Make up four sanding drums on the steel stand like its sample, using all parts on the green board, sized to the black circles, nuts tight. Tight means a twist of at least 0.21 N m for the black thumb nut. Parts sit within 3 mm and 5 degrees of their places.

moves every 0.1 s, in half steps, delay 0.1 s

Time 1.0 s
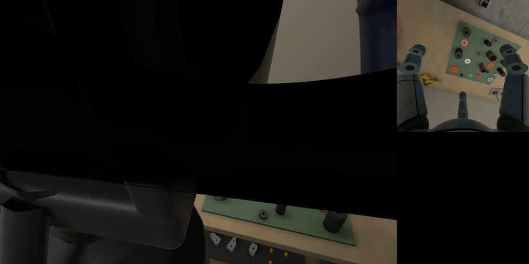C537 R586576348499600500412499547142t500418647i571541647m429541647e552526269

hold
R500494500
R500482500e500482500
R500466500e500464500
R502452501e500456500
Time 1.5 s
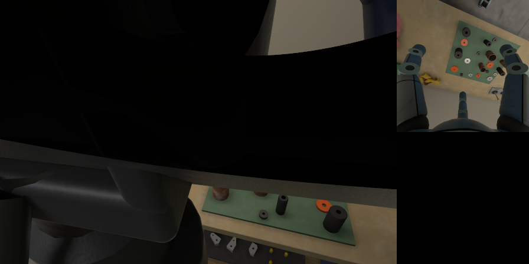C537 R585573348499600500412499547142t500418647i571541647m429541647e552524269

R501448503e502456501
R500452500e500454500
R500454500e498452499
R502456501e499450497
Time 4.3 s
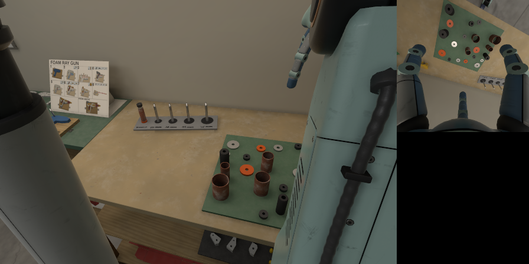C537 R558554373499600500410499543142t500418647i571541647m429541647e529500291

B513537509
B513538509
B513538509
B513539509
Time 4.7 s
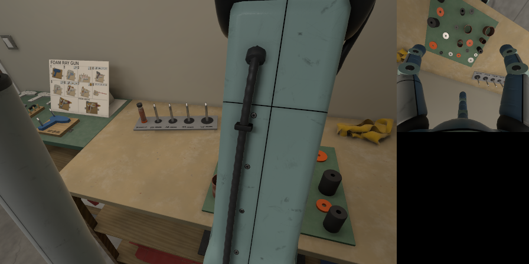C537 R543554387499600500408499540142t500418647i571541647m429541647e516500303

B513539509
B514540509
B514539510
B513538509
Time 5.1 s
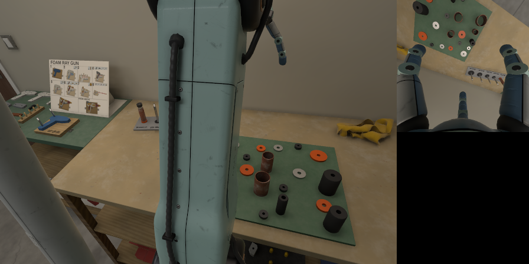C537 R526553400499600500407500538142t500418647i571541647m429541647e502500316

B512538509
B512537509
B512535509
B511533508
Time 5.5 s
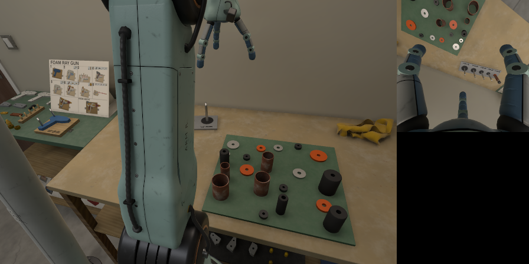C537 R509553412500600500406500535142t500418647i571541647m429541647e488500328

B511531507
B510529507
B509528507
B509526506
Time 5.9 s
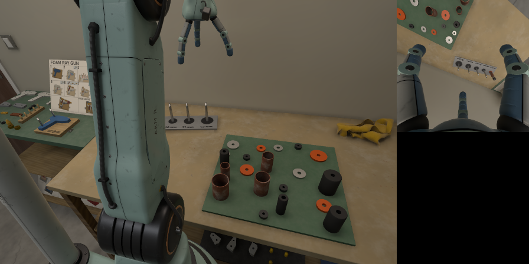C537 R496554422499600500406500533142t500418647i571541647m429541647e476500337

B508523505
B507520505
B506517504
B505515504
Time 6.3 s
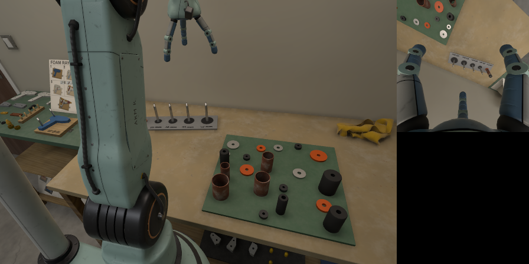C537 R486554429500600500405500531142t500418647i571541647m429541647e467500344

B504512503
B503509502
B502506501
B501503501
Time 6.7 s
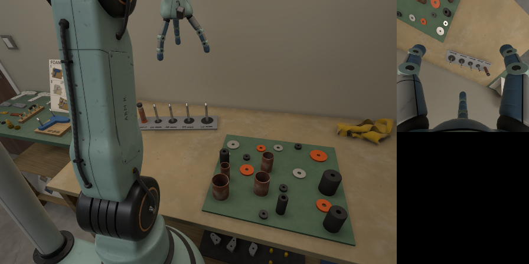C537 R481554432500600500405500531142t500418647i571541647m429541647e462500348

hold
hold
R513514498500502500500t500507500i494497500m506497500
R525532497500504500500t500512500i490494500m510494500
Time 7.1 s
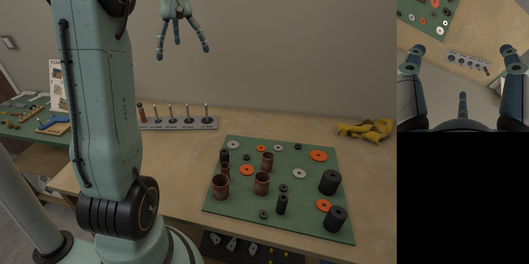C537 R481554432499600500405499531142t500418647i571541647m429541647e461500348

R544552494500506500500t500511500i490494500m510494500
R556566492500506500500t500509499i491495499m509495499
R565574490500508500500t500506500i491495500m509495500
R566578489501508498500t500505500i490495500m510495500
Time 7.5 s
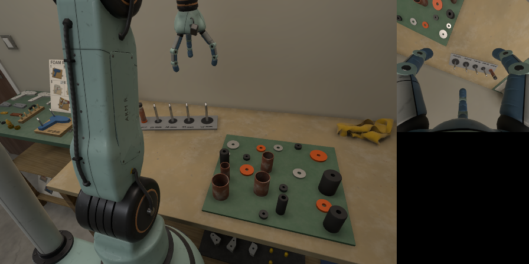C537 R491566431499600500406499535119t500432647i558533647m442533647e464500349

R565578490501508498500t500505500i490494500m510494500
R566578491499508497500t500507500i490494500m510494500
R569580491499510497500t500508500i490494500m510494500
R567578490500508500500t500508500i490494500m510494500
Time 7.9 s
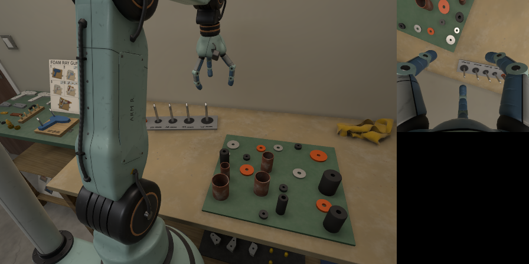C537 R506584429499600500409500541096t500439647i546527647m454527647e468503352

R567578490500508500500t500508500i490494500m510494500
R567580490501510498500t500508500i490494500m510494500
R566580491501510498500t500509500i489494500m511494500
R565578490501508498500t500511500i495497500m505497500
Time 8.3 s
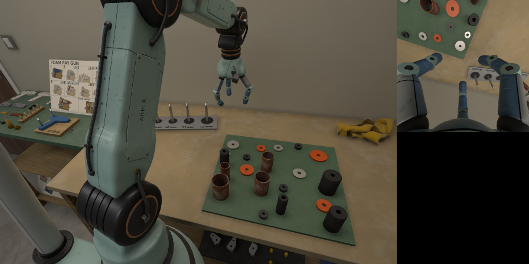C537 R521601427499600500412499547071t500449647i535520647m465520647e476507358

R567580490501508498500t500512500i495497500m505497500
R567580490501508498500t500512500
R567580490499508497500t500503500i494497499m506497499
R565576490499510497500t500510497i484491494m516491494
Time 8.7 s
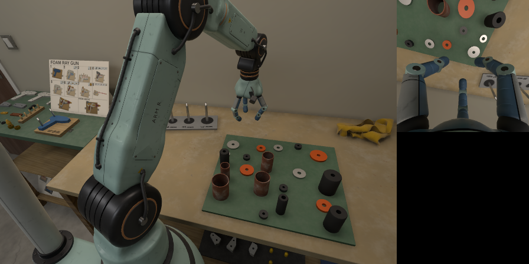C537 R536619425499600500415499553053t500463647i529517647m471517647e487514365

R559570492501508498500t500504499i496497499m504498499
R551558494501506498500t500511497i491495496m509495496
R536544494t500499502i509505503m491505503
R524528496501504498500
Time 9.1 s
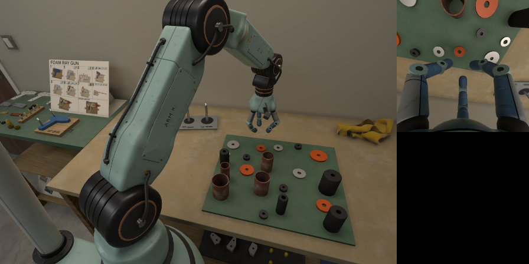C537 R548634424500600500418500557033t500471645i519511644m481511644e497524370

R511512497t500496502
hold
hold
hold
hold
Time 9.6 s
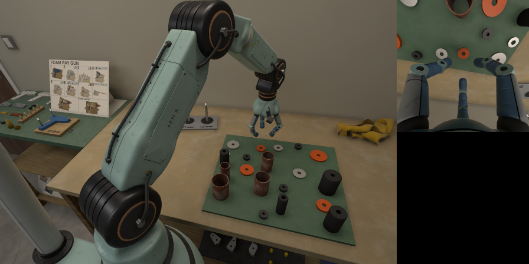C537 R550636423500600500419500559049t500468647i528516647m472516647e499526371

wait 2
R499520502
R499540502
R499560502
R499568502
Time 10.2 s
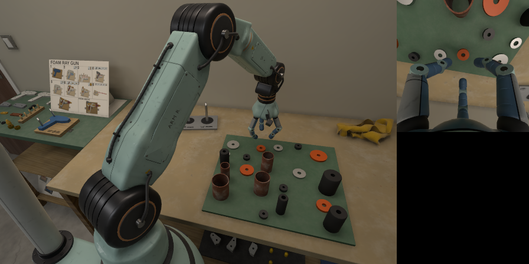C537 R550640424500600500419500558049t500468647i528516647m472516647e500528372

R500564500
R500552500500500500500
R500536500
R500522500
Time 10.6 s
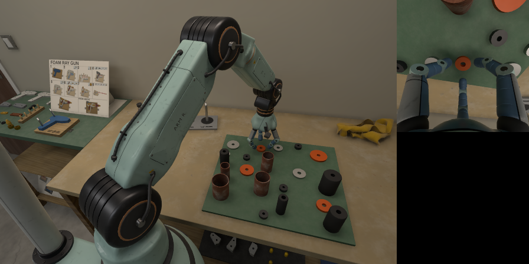C537 R550654424500600500419500558049t500468647i528516647m472516647e504535376

R500514500
R500510500
hold
hold
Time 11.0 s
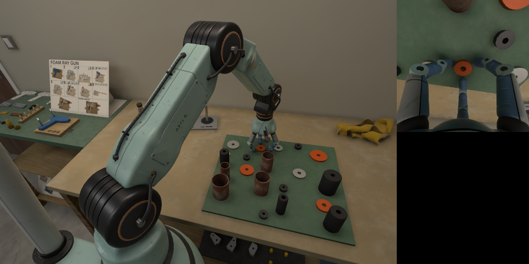C537 R550658424500600500419500558049t500468647i528516646m472516647e505537377

Rt500506500i496498500m504498500
hold
Rm504497500
Rt500506500i496498500m504497500
Rt500505500i496498500m504497500
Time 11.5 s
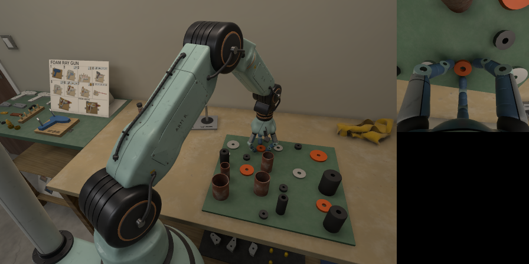C537 R550658424500600500419500558041t500473647i526515646m475515647e505537377

Rt500505500i496498500m504498500
Rt500506500i496498500m505498500
Rt500506500i496497500m505498500
R500504500t500503499i497498499m504498499
Rt500504497i494496497m506496497
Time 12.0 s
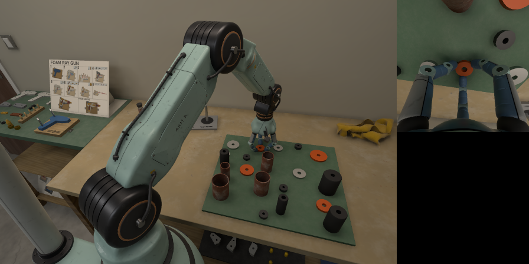C537 R550657424500600500419500558032t500479648i522513647m479513647e505537377

R500504500
R500498500
R500492500i495497498m505497498
R500482500
